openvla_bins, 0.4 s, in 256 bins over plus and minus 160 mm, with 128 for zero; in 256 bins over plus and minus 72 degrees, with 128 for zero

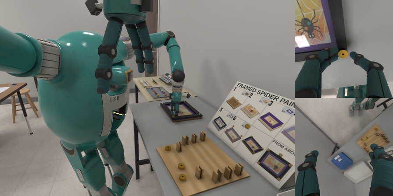R -35 -46 306, 0 93 37, 42 -34 84, 126, tips 0 -75 146, 12 74 147, -12 74 147. L 167 98 983, -2 94 34, 5 34 -94, 29, tips 0 24 145, 12 -22 146, -12 -22 146. Base. Camera 1264, -1 -93 -37

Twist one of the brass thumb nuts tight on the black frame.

128 128 128 128 128 128 255 128 128 128 128 128 128 128 128 128 129 127 130 130 45 97 58 128 128 128 128 128 128 128 128 128 128 128 128
